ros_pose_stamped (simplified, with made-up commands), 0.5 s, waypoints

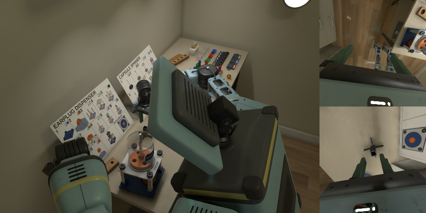R 541 -323 104, 0 0 -100, 100 -2 0, 40. L 398 291 356, 0 -1 -100, 0 -100 1, 110. Base. Camera 41 583 1048, 33 -70 -63, -91 -43 1
right_pose: {position: {x: 0.5405, y: -0.3232, z: 0.1044}, orientation: {x: -0.714, y: -0.700, z: 0.001, w: 0.001}}
right_gripper: {position: 0.0403}
left_pose: {position: {x: 0.3977, y: 0.2910, z: 0.3559}, orientation: {x: 1.000, y: 0.001, z: 0.000, w: 0.004}}
left_gripper: {position: 0.1100}
base: {forward: 0.0000, left: 0.0000, turn_left: 0.000}

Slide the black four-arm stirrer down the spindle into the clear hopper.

right_pose: {position: {x: 0.5433, y: -0.3196, z: 0.0701}, orientation: {x: -0.708, y: -0.706, z: 0.005, w: 0.002}}
left_pose: {position: {x: 0.3978, y: 0.2911, z: 0.3558}, orientation: {x: 1.000, y: 0.001, z: 0.000, w: 0.004}}
base: {forward: 0.0001, left: 0.0002, turn_left: 0.000}
